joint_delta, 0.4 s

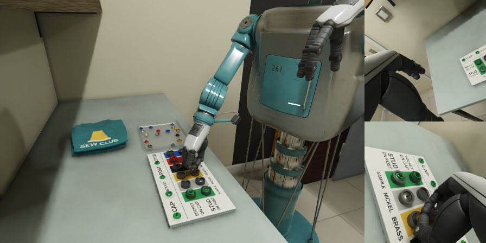R joints 40 6 -47 89 9 -73 31, 531 -2 32, 3 1 -100, 95 32 3, 0, tips 17 37 106, 19 52 109, 6 44 69. L joints 90 55 -48 136 76 -109 70, 398 221 350, 0 0 -100, -100 0 0, 96, tips 15 12 123, 21 -106 124, 4 -106 125. Torso joints 327. Base. Camera 866 431 429, -51 -76 -41, -83 56 0

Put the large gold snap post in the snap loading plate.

R501503491494501509507500t500503499i500497498m500500500 L501500501499501499500500 B500500500
